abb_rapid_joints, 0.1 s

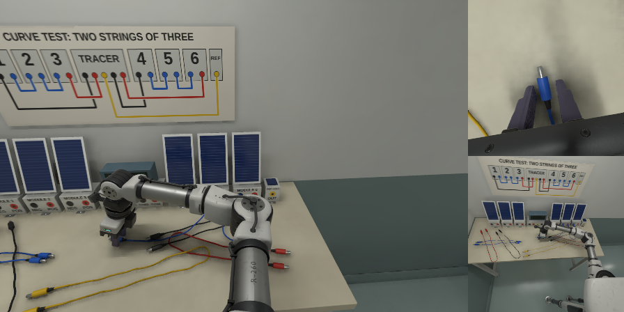R joints 12 86 -86 91 88 -78 -7, 702 368 16, 1 27 -96, 100 -6 -1, 29. Torso joints 655. Base. Head 0 30. Camera 260 0 571, 87 0 -50, 0 -100 0
MoveAbsJ [11.8,85.7,-86.4,91.5,88.1,-78.3,-7.4], vmax, fine, tool0;
g_MoveTo 28.6;
Set_torso [654.7];
Set_base [0.0,0.0,0.0];
Set_head [0.0,29.9];

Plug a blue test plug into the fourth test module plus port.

g_MoveTo 0.0;
Set_base [-0.1,0.0,0.0];
Set_head [0.1,30.0];
